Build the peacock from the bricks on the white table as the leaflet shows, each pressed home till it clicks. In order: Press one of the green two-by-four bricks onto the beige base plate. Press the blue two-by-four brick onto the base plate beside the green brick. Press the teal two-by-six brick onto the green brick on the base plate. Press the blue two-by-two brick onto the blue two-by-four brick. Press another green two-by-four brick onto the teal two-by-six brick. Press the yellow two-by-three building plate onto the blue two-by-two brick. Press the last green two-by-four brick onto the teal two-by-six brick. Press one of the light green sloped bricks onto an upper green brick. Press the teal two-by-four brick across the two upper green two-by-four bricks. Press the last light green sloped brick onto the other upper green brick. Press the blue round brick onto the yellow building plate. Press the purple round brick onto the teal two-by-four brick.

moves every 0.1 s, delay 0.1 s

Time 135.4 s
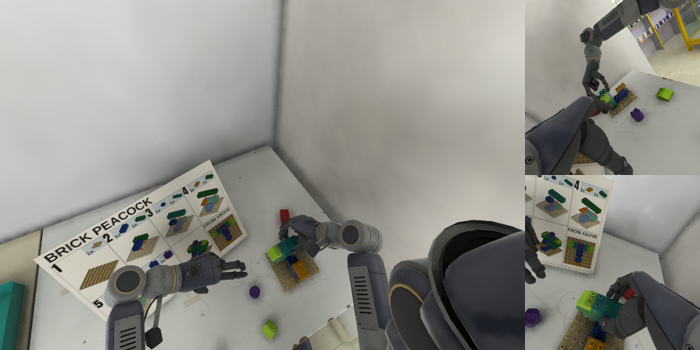C551 R521655313469594485453498588036t517520624i524571626m506571624r490543556l478541551e551626224 L475657287532594512412534466096t515512623i523394624m506394625r490460566l479461559e458629205 E485550

R505476524516495498500i499503500r500497505l500499503
R507483531520494498500t499499500r500497504l500500502
R509488534522493499500t499500500m500501500r500499504
R509491535521493500500r500501503l501500502
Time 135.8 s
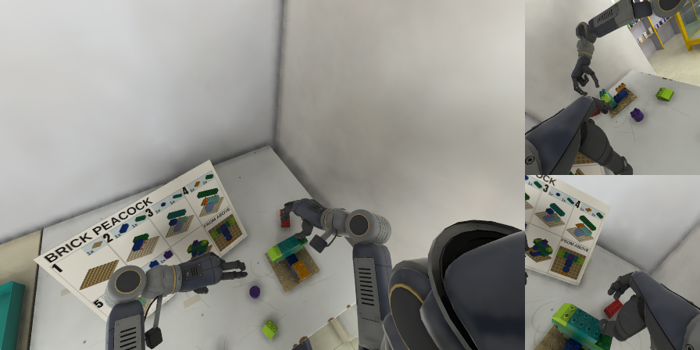C551 R523645324472596505446480582045t516516625i524577626m506577625r490540562l478540555e550629230 L475658287532594512412534466096t515512623i523394624m506394625r490460566l479461559e458629205 E485550

R508493532518495500500r500500502
R507494527514496500500r500500502l500500502
R505494519510497501500
R503495512506499501500l500500502
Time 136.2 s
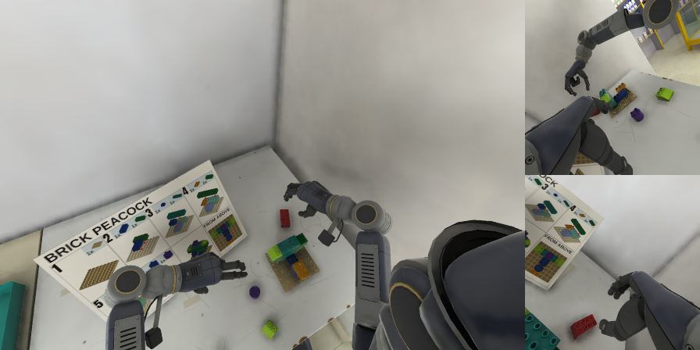C551 R526641339471591528440459569046t515516624i523577626m506577625r490540566l479540558e548631238 L475658287532594512412534466096t515512623i523394624m506394625r490460566l479461559e458629205 E485550

R502497506
R501499501501500500500
Rl501499500
hold
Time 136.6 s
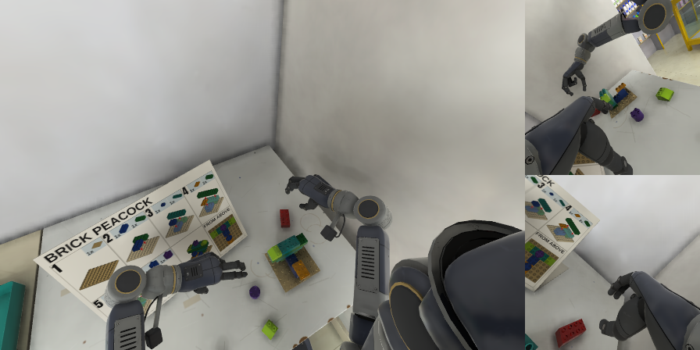C551 R527640343469589533439455566046t515516624i523577626m506577625r490540566l478540559e548632241 L475658287532594512412534466096t515512623i523394624m506394625r490460566l479461559e458629205 E485550

hold
hold
R499500499
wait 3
B498500497
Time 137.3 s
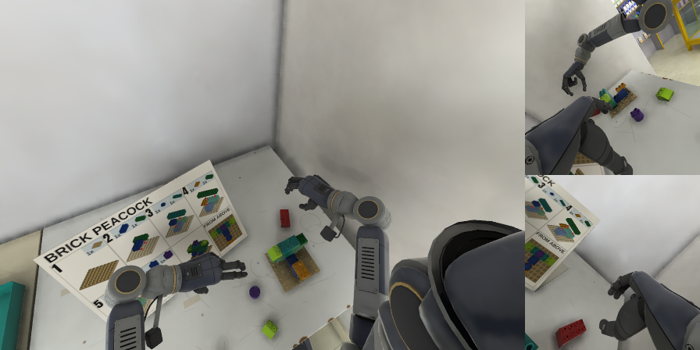C551 R527640343469589533439455566046t515516624i523577626m506577625r490540566l479539559e548632240 L475658287532594512412534466096t515512623i523394624m506394625r490460566l479461559e458629205 E485550

B493501487
B486503474
B479504461
B473505449
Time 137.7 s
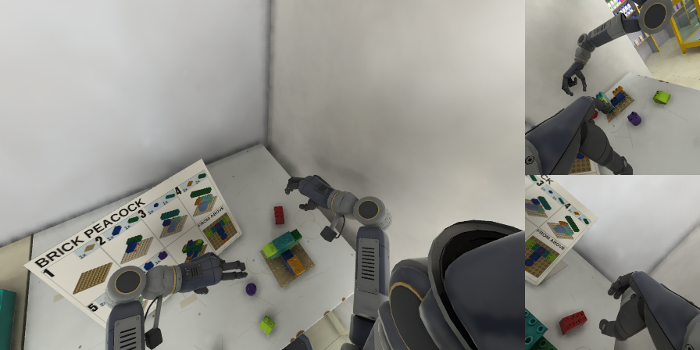C551 R527640342469589532439455566046t515516624i523577626m506577625r490540566l479539559e548632241 L475658287532594512412534466096t515512623i523394624m506394625r490460566l479461559e458629204 E485550

B468506440
B464508433
R499500499 B462508429
B461508427
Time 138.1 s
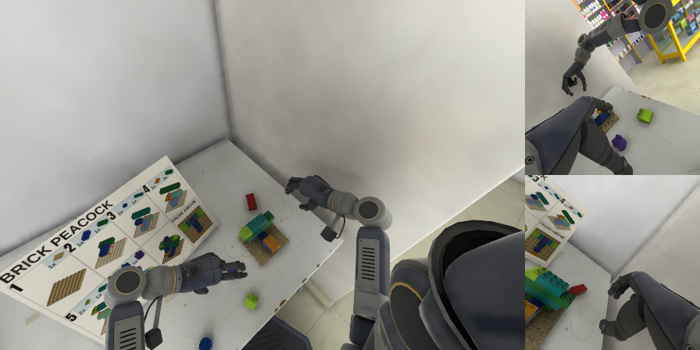C551 R527640343469589533439455566046t515516624i523577626m506577625r490540566l479539559e547632243 L474658287532594512412534466096t515512623i523394624m506394625r490460566l479461559e458629205 E485550

B462508429
B464508432
B468507438
B472506447
